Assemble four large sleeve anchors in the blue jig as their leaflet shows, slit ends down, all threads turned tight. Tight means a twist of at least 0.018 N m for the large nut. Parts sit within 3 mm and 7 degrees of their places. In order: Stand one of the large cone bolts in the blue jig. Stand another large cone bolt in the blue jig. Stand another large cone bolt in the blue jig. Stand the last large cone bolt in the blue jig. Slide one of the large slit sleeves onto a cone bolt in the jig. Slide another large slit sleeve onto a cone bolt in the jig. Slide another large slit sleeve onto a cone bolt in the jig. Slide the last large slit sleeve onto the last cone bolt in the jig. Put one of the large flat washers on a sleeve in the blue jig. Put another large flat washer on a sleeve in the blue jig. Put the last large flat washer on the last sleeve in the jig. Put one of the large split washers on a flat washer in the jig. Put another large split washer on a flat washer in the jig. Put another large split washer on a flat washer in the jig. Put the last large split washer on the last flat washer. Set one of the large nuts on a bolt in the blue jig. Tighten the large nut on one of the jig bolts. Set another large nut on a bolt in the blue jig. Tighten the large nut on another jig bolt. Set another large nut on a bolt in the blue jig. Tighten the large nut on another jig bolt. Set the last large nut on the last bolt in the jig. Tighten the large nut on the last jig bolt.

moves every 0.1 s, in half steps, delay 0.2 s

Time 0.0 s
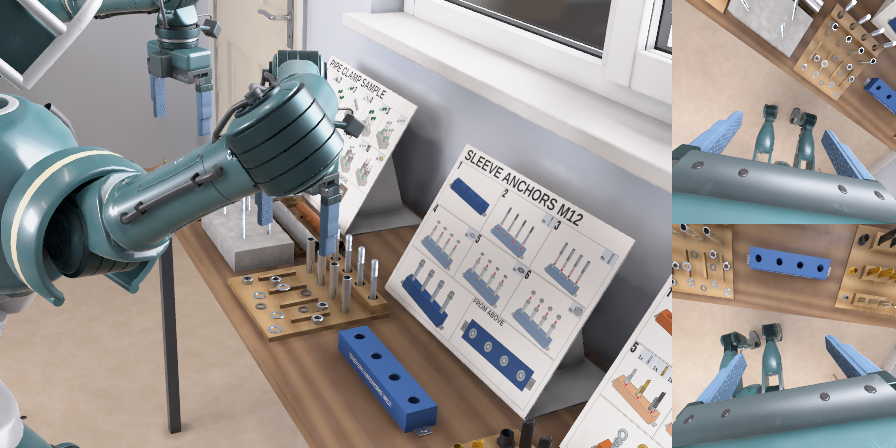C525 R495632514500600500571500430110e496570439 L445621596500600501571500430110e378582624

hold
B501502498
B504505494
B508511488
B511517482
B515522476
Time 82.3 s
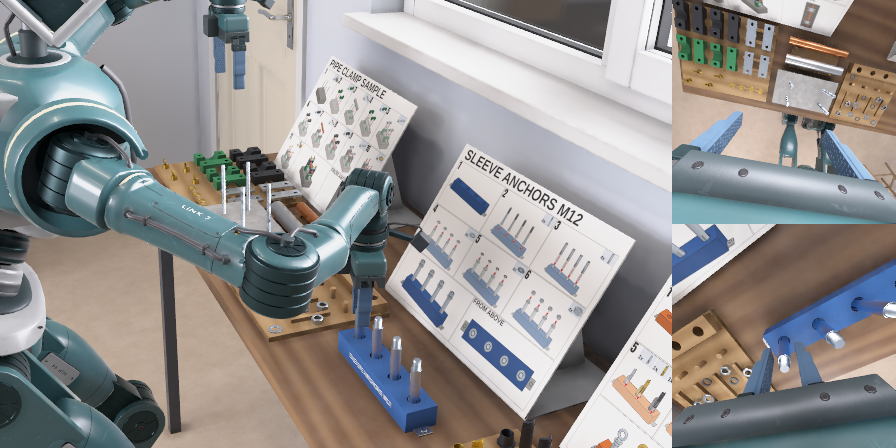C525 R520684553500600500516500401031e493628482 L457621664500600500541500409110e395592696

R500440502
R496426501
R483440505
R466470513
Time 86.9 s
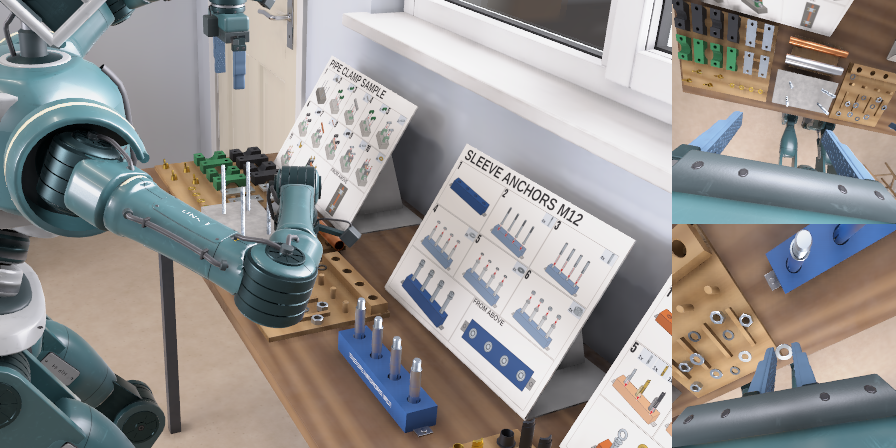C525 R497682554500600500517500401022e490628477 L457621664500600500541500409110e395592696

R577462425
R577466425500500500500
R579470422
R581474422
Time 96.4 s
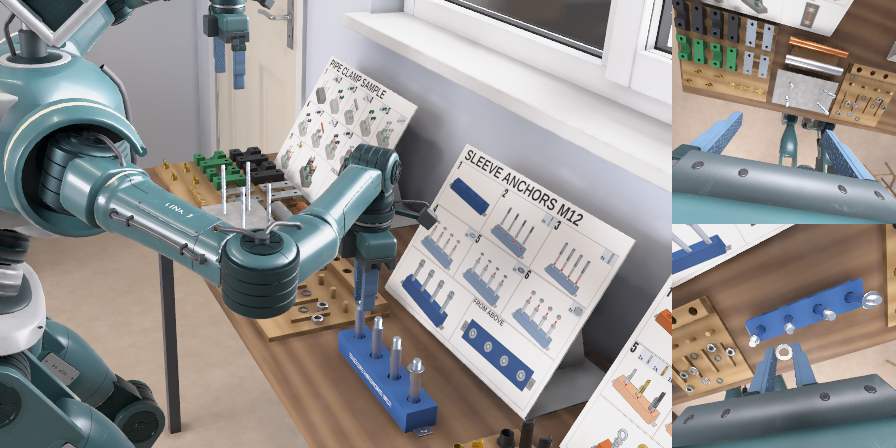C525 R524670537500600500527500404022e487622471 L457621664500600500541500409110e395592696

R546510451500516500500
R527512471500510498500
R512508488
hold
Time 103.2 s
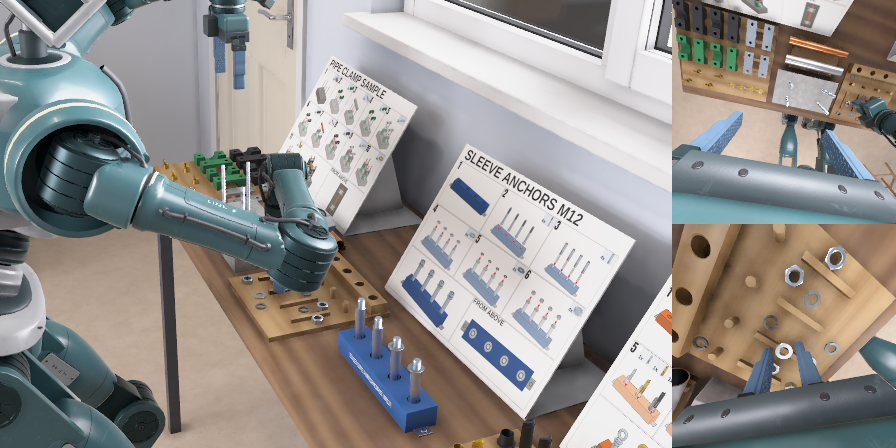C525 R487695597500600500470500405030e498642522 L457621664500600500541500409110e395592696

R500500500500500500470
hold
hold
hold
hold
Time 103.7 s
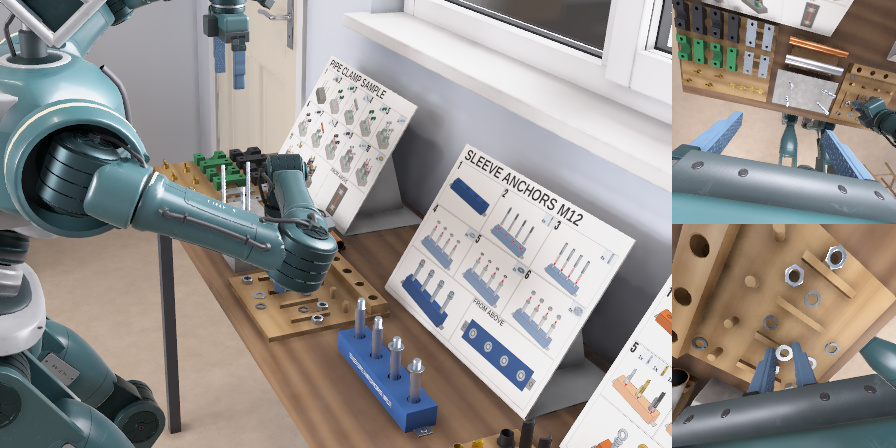C525 R487695597500600500470500405023e498642522 L457621664500600500541500409110e395592696

hold
R500492498500498500500
R502482498
R510466488500494500500
R525452469500490500500
R537444448500486502500
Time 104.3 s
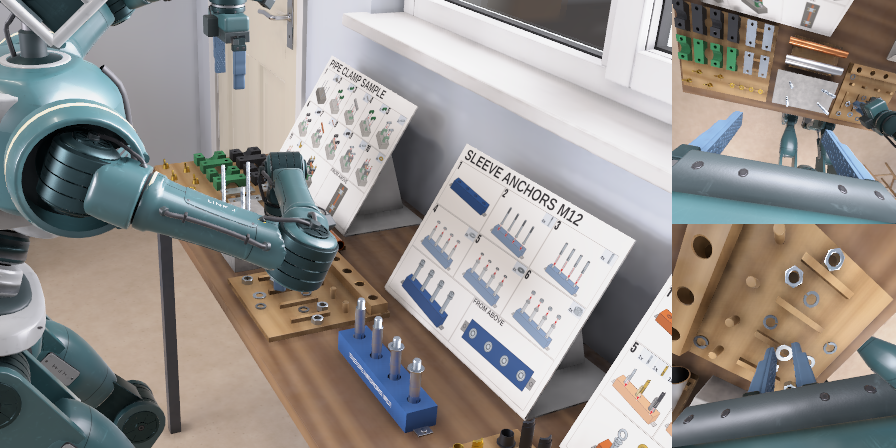C525 R487693596500600500471500404022e498640521 L457621664500600500541500409110e395592696

R548448432500484502500
R555452423500482500500
R556458420500482500500
R556462420500482500500
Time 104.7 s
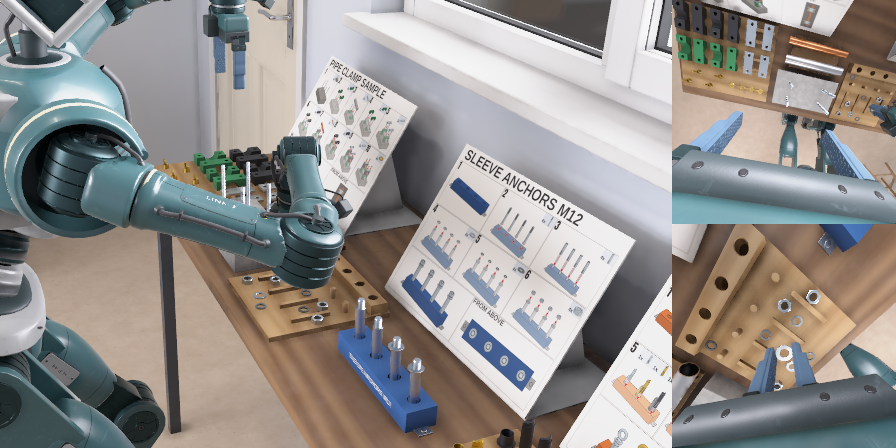C525 R495682585500600500481500402022e500633507 L457621664500600500541500409110e395592696

R556466418498482500500
R560470416500482500500
R560474416500482500500
R560476416500482500500
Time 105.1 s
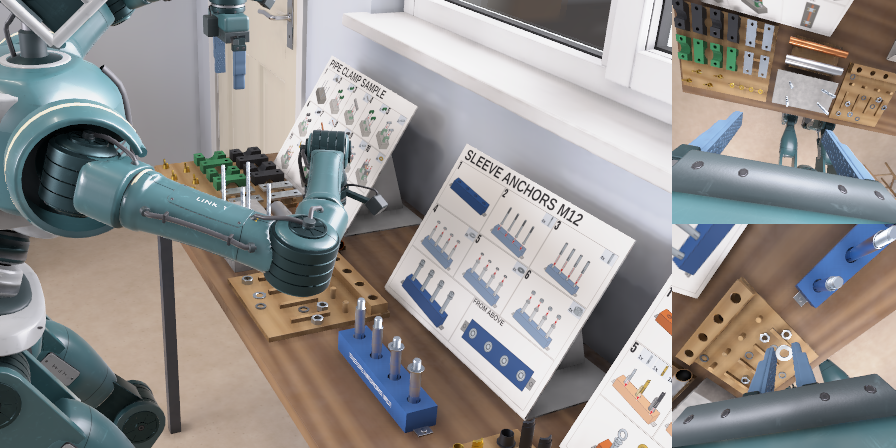C525 R508674568500600500495500400022e497627491 L457621664500600500541500409110e395592696

R561480413498482500500
R560486416500484500500
R555496423500484500500
R542506439500488500500
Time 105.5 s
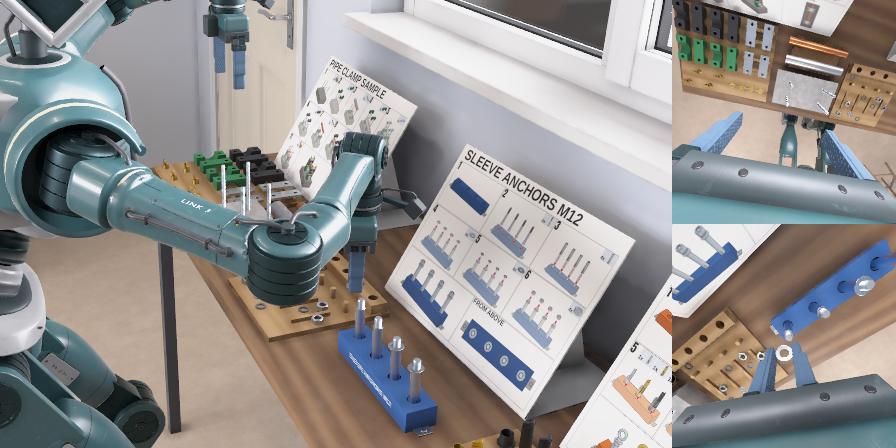C525 R521670550500600500508500400022e492623479 L457621664500600500541500409110e395592696

R526516463500492500500
R511514484
R505508493498498500500
hold
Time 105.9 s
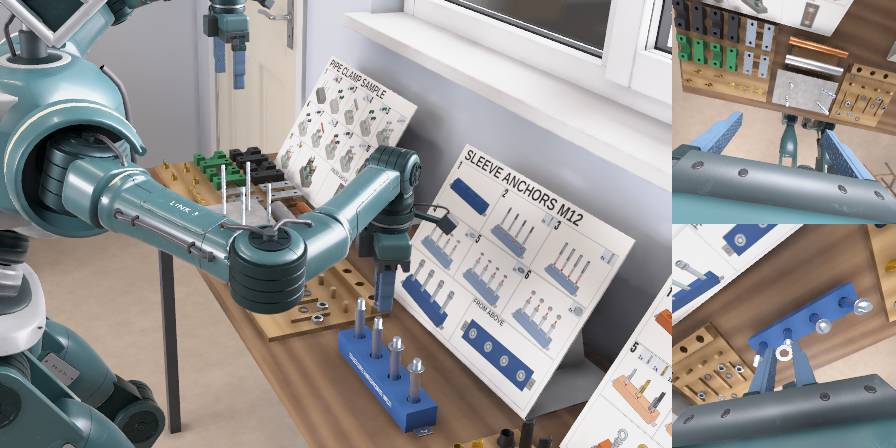C525 R528671540500600501515501401022e489623475 L457621664500600500541500409110e395592696

hold
hold
hold
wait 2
R492506500
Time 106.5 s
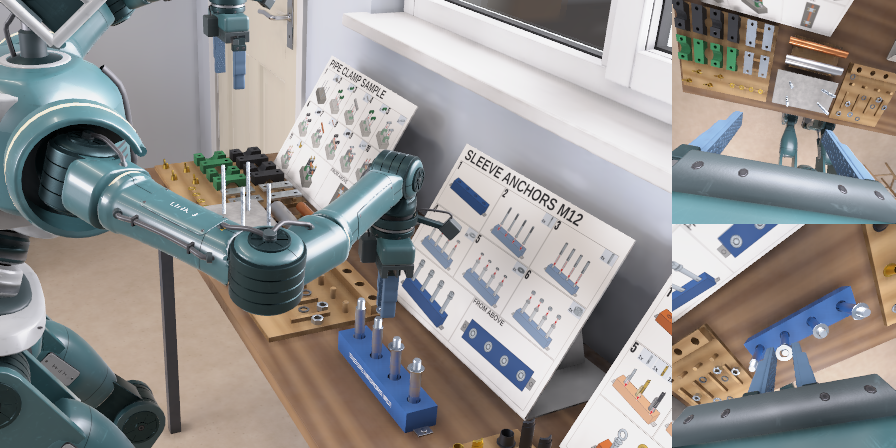C525 R529672539499600500516500401022e490623475 L457621664500600500541500409110e395592696

R486510499
R487512496
R496510499
R500510500
R500510500
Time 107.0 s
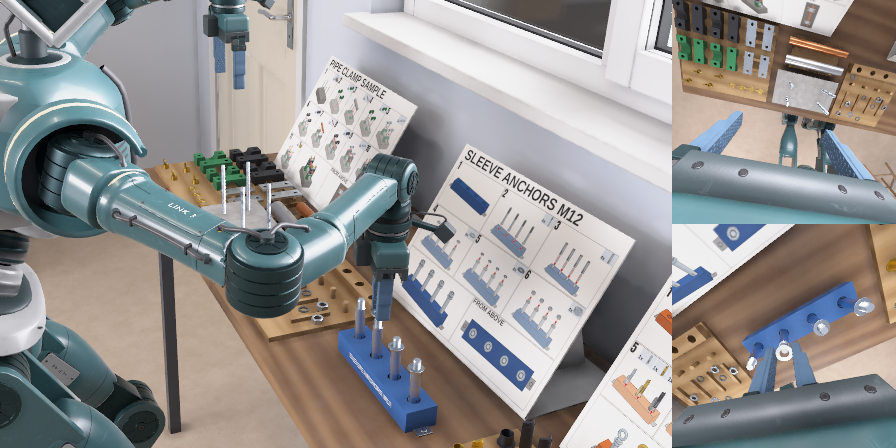C525 R527674539500600500516500401022e489623474 L457621664500600500541500409110e395592696

R500506500
hold
hold
R500506500
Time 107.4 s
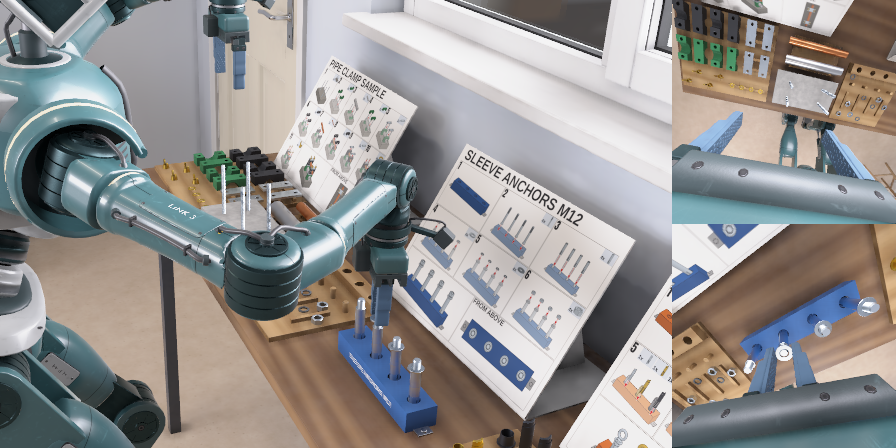C525 R527675539499600500516500401022e489624474 L457621664500600500541500409110e395592696

R500512500
R500516500500498498500
R500514500
R500508500
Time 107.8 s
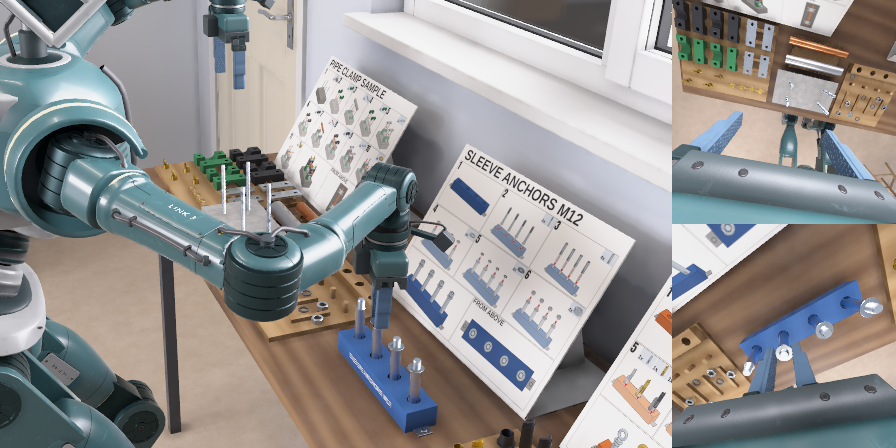C525 R527677539500600500516500401022e489624474 L457621664500600500541500409110e395592696

hold
hold
R500500500500500500510
R500500500500500500508
hold
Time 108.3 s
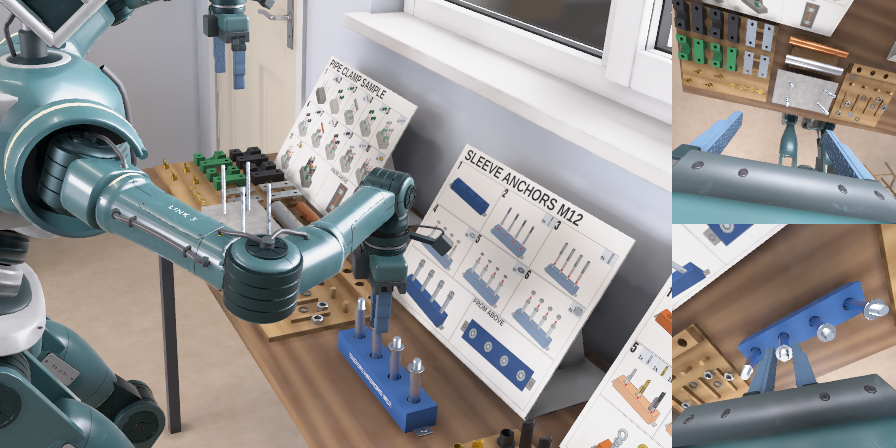C525 R527678539500600500517500401022e488625474 L457621664500600500541500409110e395592696

hold
R500498500
R500488500
R500472500
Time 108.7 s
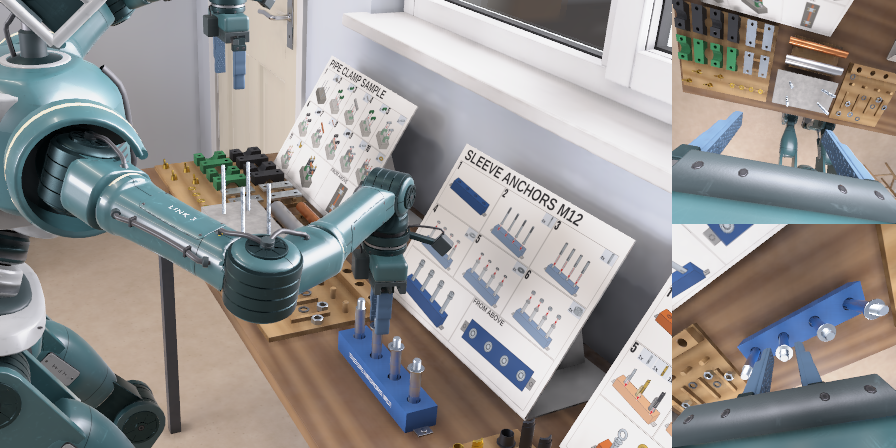C525 R527678539500600500517500401030e488625474 L457621664500600500541500409110e395592696

R500454502
R495446505
R478462524
R459486544500500502500
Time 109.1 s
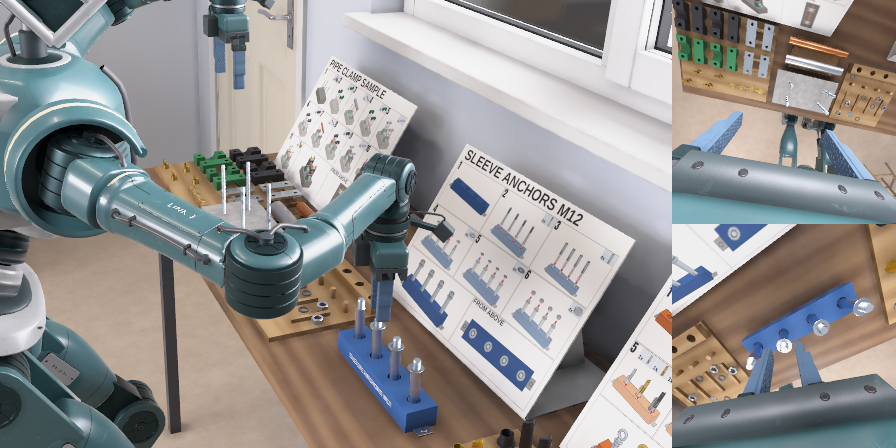C525 R526670539501600500517500401030e489622474 L457621664500600500541500409110e395592696

R445506563e517502527
R434518573
R431526578
R431530576500500500500
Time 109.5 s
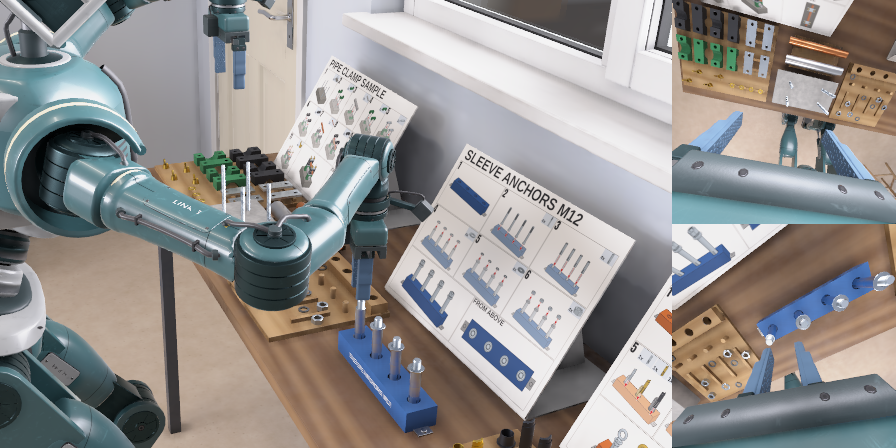C525 R516670551500600500517500401030e492623479 L457621664500600500541500409110e395591696

R431532576
R431532576
R431534576500500500500
R433534576
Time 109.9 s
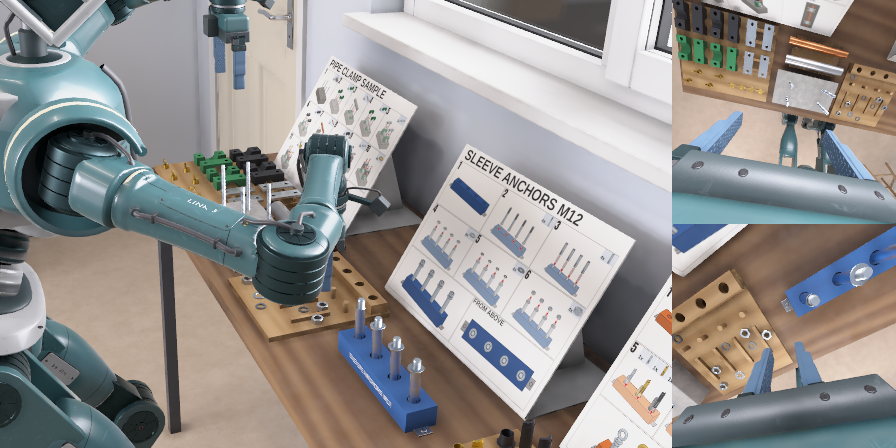C525 R501676567500600500516500401030e497628491 L457621664500600500541500409110e395592696

R432536574
R434536571
R438538569
R443536564500500500500
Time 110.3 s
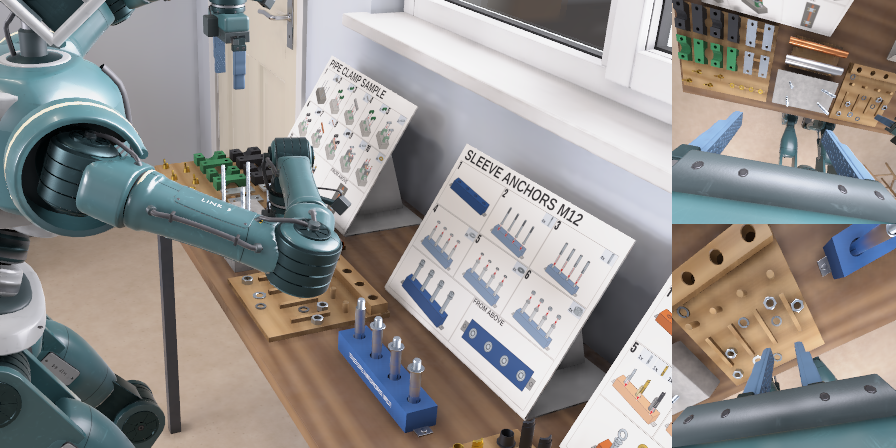C525 R486683582500600500516500401030e499634507 L457621664500600500541500409110e395591696

R460528546
R475518527
R490510510
R496504503
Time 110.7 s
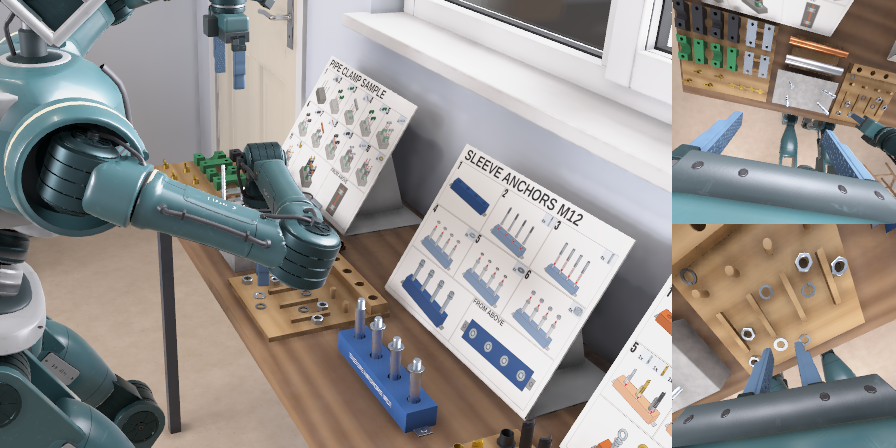C525 R477689592500600500516500401030e498639519 L457621664500600500541500409110e395591696

hold
R500500500
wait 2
R500506500
R500516500
R500528500
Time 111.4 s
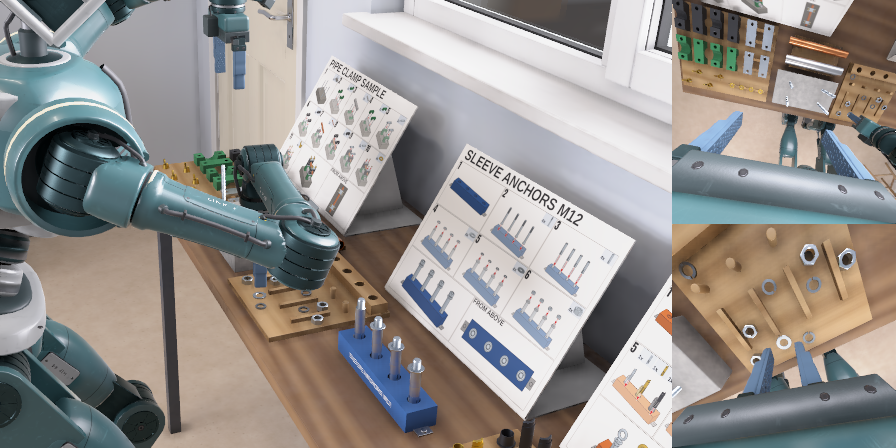C525 R476690592500600500516500401030e498640520 L457621664500600500541500409110e395592696

R500534500
R500528498
R500518498
R502508500
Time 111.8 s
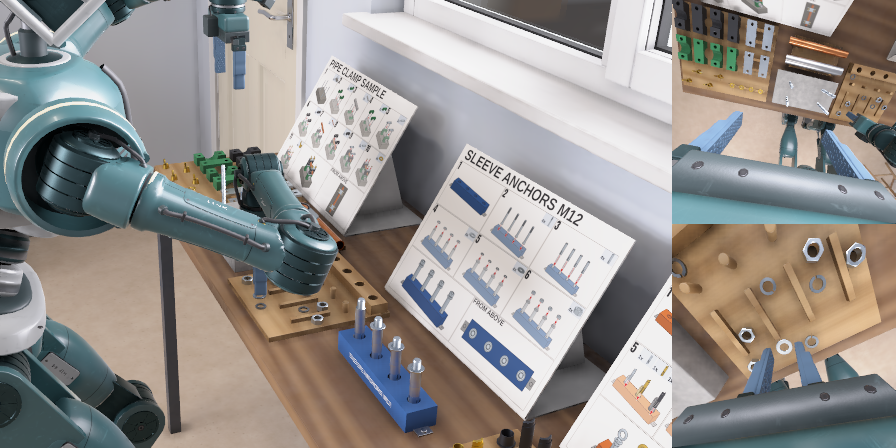C525 R476696592500600500516500401030e497642519 L457621664500600500541500409110e394592696

R500504500
hold
hold
hold
R500500500500498500470
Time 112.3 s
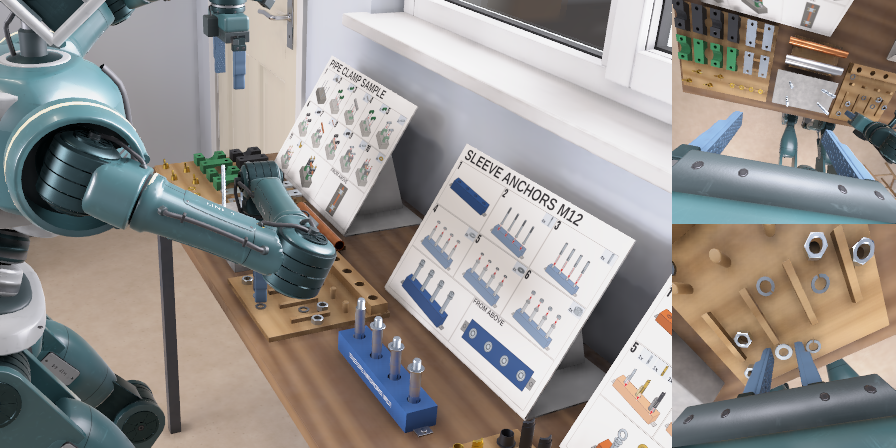C525 R477697592500600500516500401030e497643519 L457621664500600500541500409110e395592696

hold
hold
hold
R500498500
R500488500
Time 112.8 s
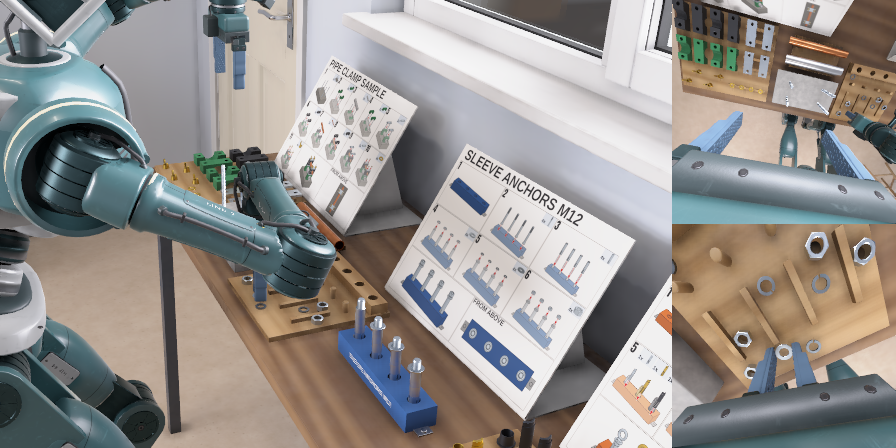C525 R476697592500600500517500401022e497643519 L457621664500600500541500409110e395592696

R502474500
R518460486
R537450469
R556446451
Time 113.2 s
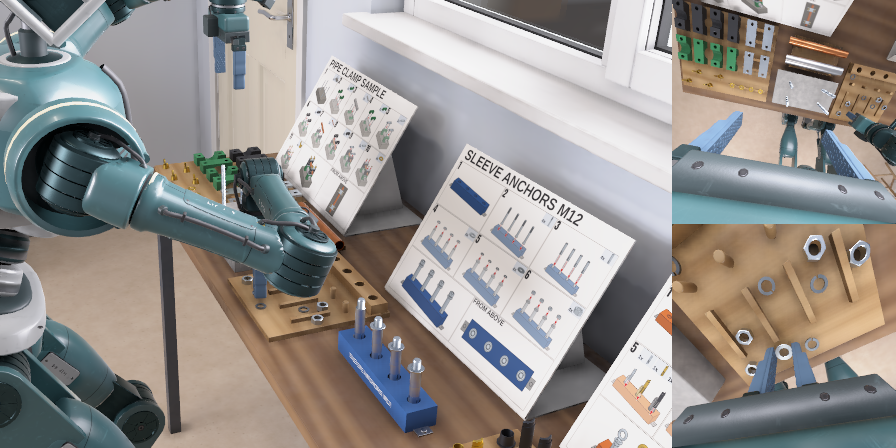C525 R477694592500600500517500401022e498640518 L457621664500600500541500409110e394592696

R568448440
R573452435
R575456433500502500500
R575460433
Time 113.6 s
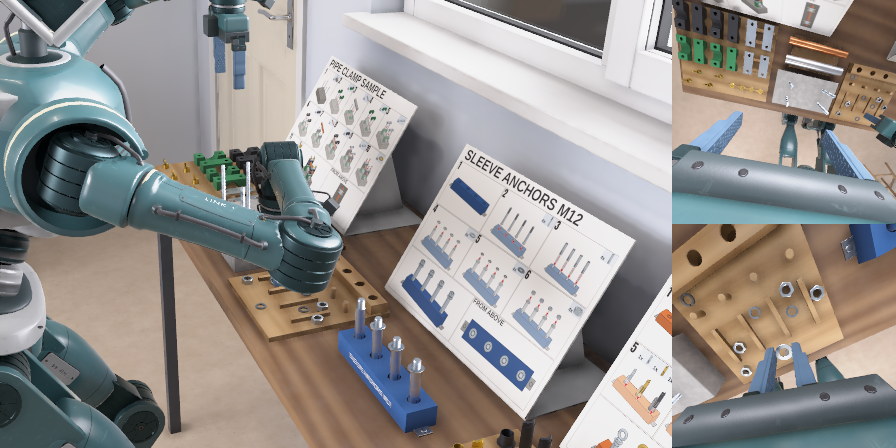C525 R489683581500600500517500401022e499632504 L457621664500600500541500409110e394592696

R575464433
R577466433
R577468433
R573478435
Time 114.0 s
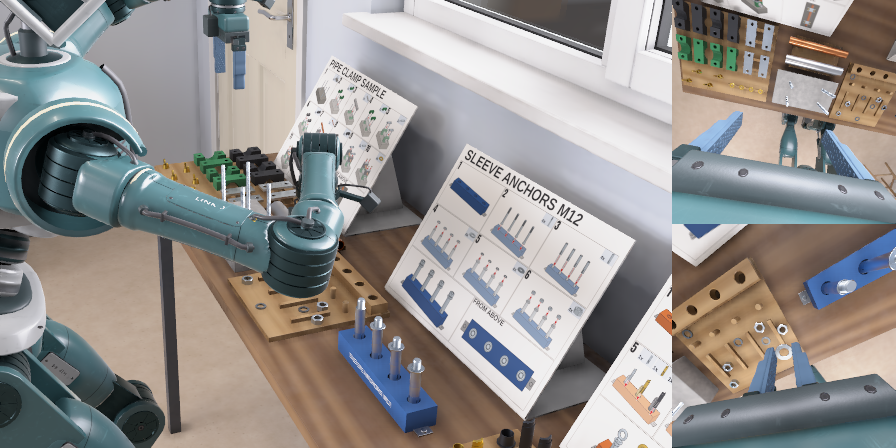C525 R505675568500600500516500401022e497626491 L457621664500600500541500409110e394592696

R566486441500500500500
R547498457
R528508474
R512510490
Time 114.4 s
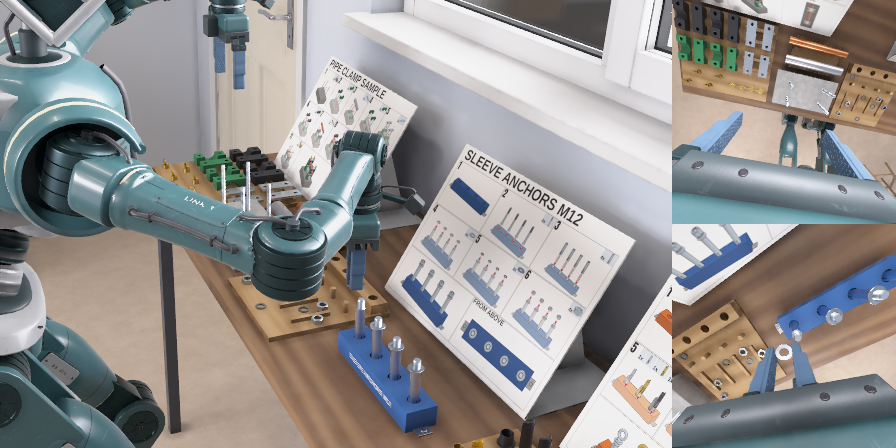C525 R520671555500600500516500401022e494623484 L457621664500600500541500409110e394592696

R504504497
hold
hold
hold
hold
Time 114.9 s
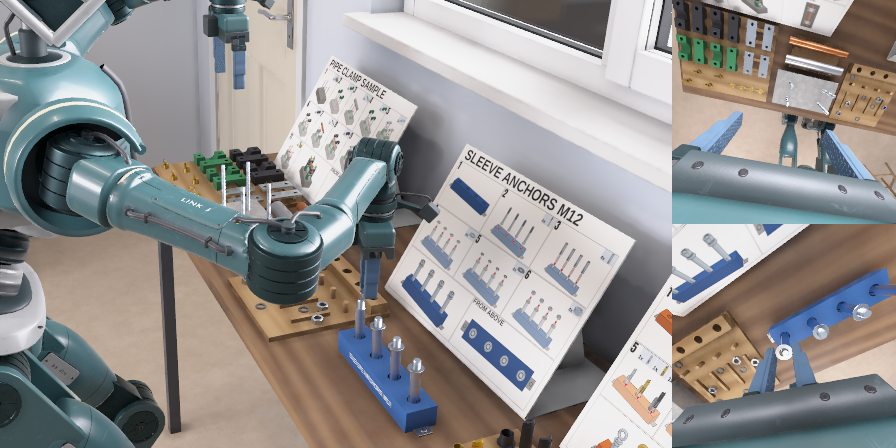C525 R522672553500600500516500401022e494624483 L457621664500600500541500409110e394592696

hold
R492506500
R483510497
R487512496
R496510499
R500512500
R500510500
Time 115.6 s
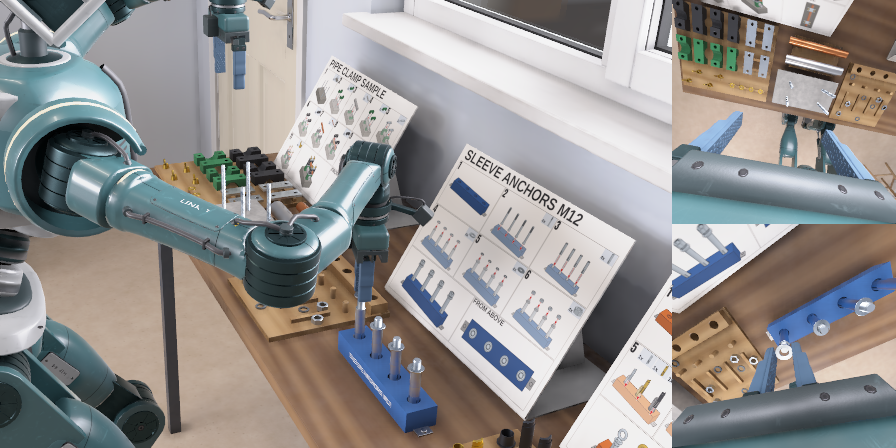C525 R520674553500600500516500401022e493624482 L457621664500600500541500409110e395592696

R500506500
R500502500
hold
hold
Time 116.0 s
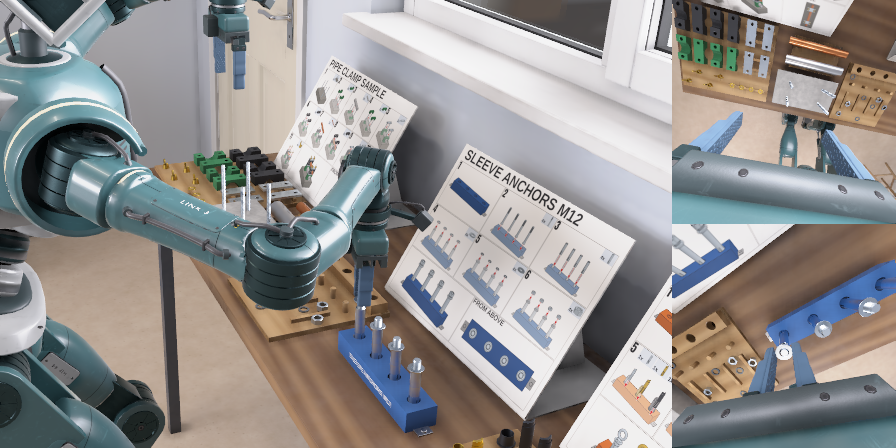C525 R520675553500600500516500401022e493625482 L457621664500600500541500409110e395592696

R500506500
R500512500
R500516500
R500514500
hold
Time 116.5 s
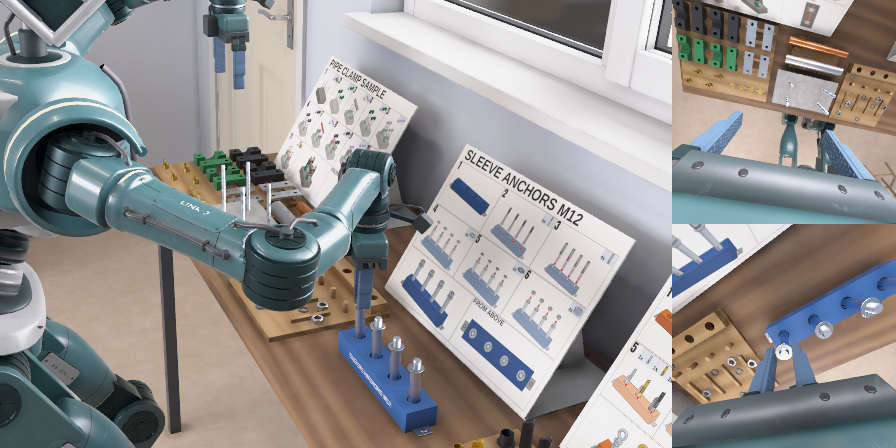C525 R520677553500600500516500401022e493626482 L457621664500600500541500409110e395592696

hold
R500502500
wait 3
R500502500500500500510
R500502500500500500508
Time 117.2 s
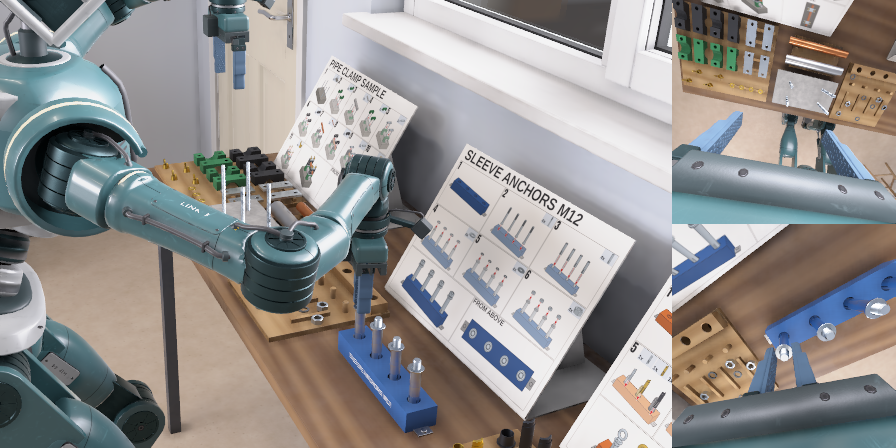C525 R520678553500600500516500401022e493626482 L457621664500600500541500409110e395592696

hold
hold
R500492500
R500482500
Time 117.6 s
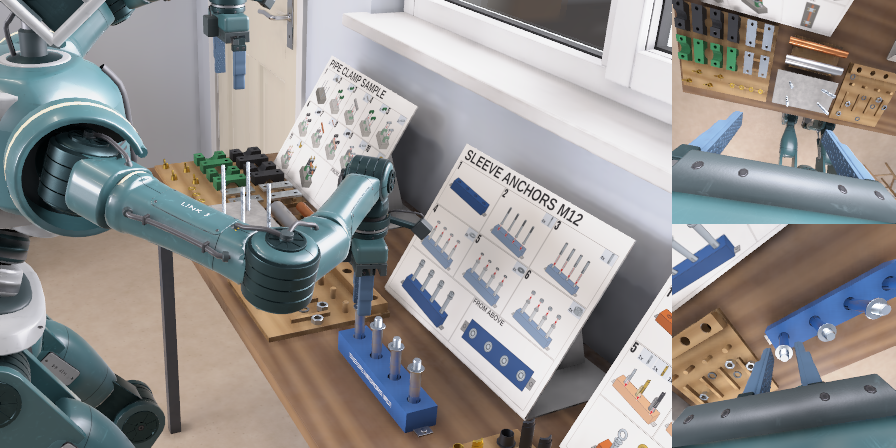C525 R520679553500600500516500401030e493626482 L457621664500600500541500409110e395592696

R500466500
R498450502500502500500
R491456518500510500500
R477484543500522500500
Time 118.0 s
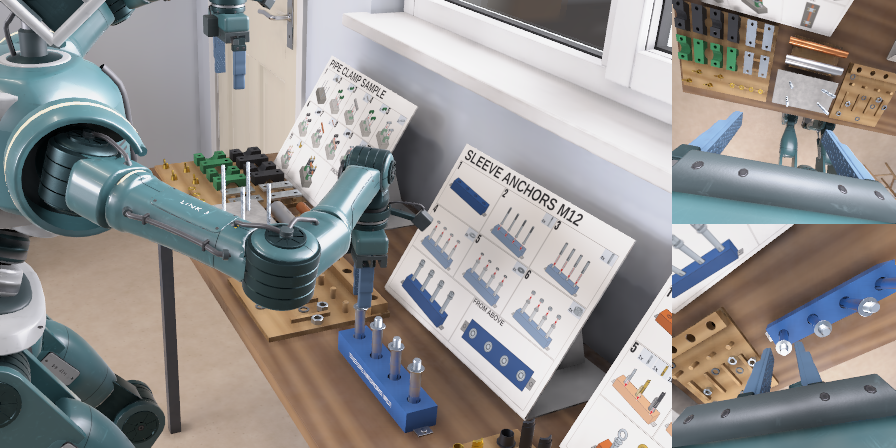C525 R520672553500600500516500401030e493624482 L457621664500600500541500409110e395592696

R466512567500534500500
R460530579498542500500
R457538583498544500500
R457542583500546500500
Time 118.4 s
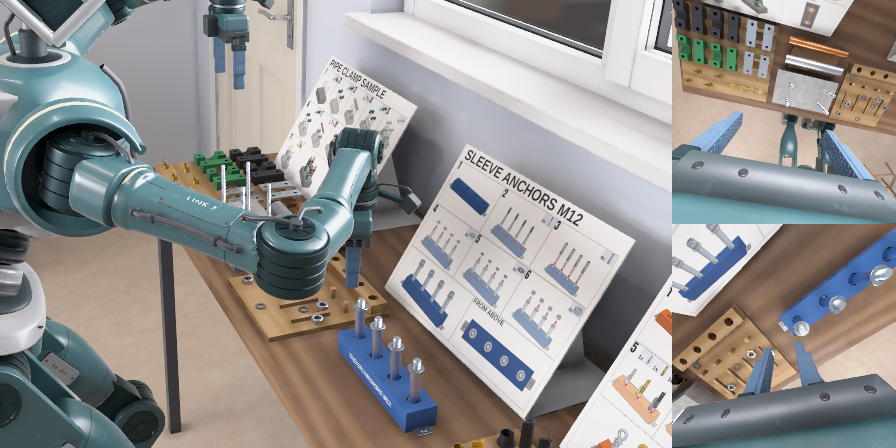C525 R514672565500600500494500400030e497626491 L457621664500600500541500409110e395592696

R457546583502546500500
R459548583500546500500
R460546579500544498500
R463542574500540498500
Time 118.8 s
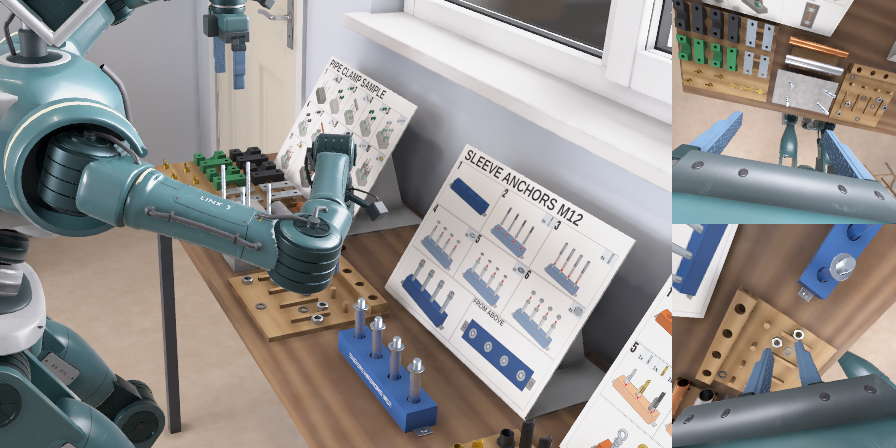C525 R504682582499600500462500408030e500633507 L457621664500600500541500409110e395591696

R469536561500534500500
R479526541500524500500
R488514523502512500500
R495506507502504500500
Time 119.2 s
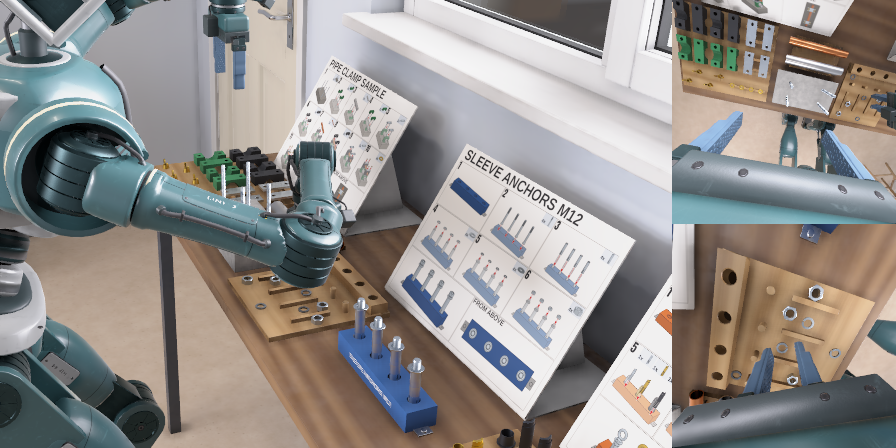C525 R498689594500600499440499420030e499638519 L457621664500600500541500409110e395591696

hold
R500500500
hold
hold
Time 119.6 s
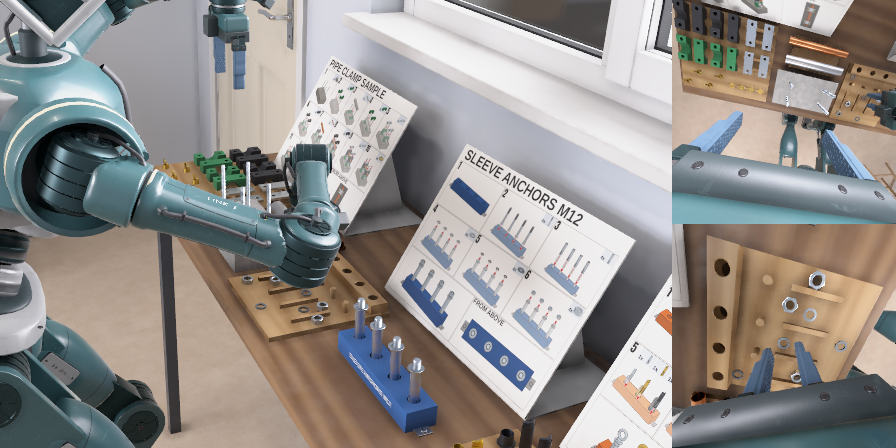C525 R497690596500600500439500421030e499639520 L457621664500600500541500409110e395592696

hold
R500506500500500500495
R500516500
R500528500
R500532500
R500528500
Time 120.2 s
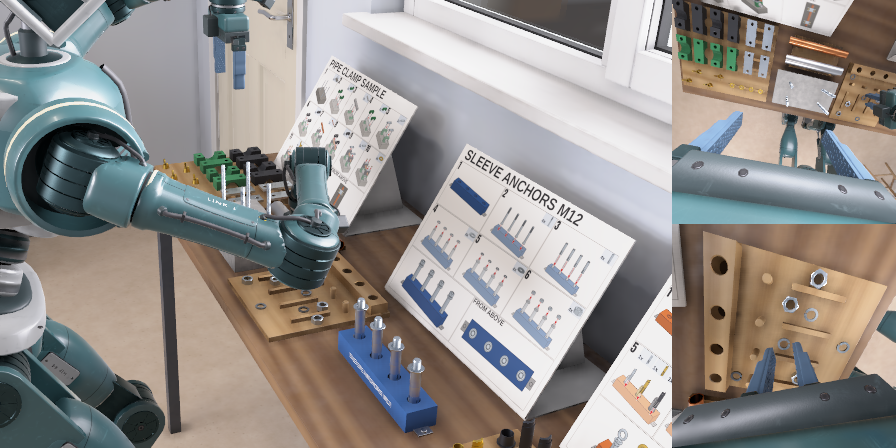C525 R497693596500600500439500421025e498640520 L457621664500600500541500409110e395592696

R500520500
hold
hold
hold
